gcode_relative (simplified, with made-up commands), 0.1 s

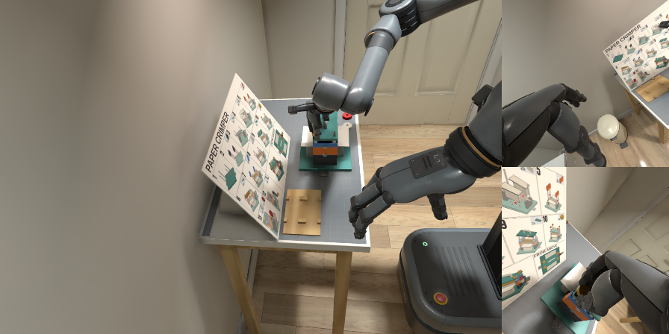R 590 -43 944, 1 1 -100, 14 -99 -1, 17, tips 15 27 123, 25 60 124, 6 61 124, -14 42 57. L 477 427 1159, 0 0 -100, -100 -1 0, 96, tips 17 13 122, 29 -106 123, 6 -107 125, -18 -107 121. Base. Camera 604 778 1609, 17 -70 -69, -99 -10 -14

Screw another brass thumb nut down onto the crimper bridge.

T1 G91 G1 X0.0 Y0.0 Z0.0 A0.0 B0.0 C0.0 S1.5
